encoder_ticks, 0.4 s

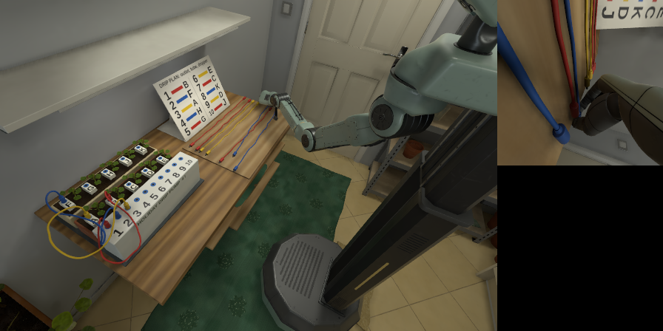R joints 43 36 58 -6 -32 -59, 649 -594 813, 0 -81 -59, 100 0 0, 1, tips 20 42 148, 21 71 150, 8 52 82, -13 49 73. Torso joints 570. Base. Camera 206 675 1613, 27 -64 -72, -88 -47 9
2540,2458,2706,1975,1683,1373,1,20,42,148,21,71,150,8,52,82,-13,49,73,570,0,0,2048

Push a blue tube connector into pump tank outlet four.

2547,2475,2839,2049,1472,1402,0,20,50,147,23,62,147,8,53,78,-13,51,69,570,0,0,2048
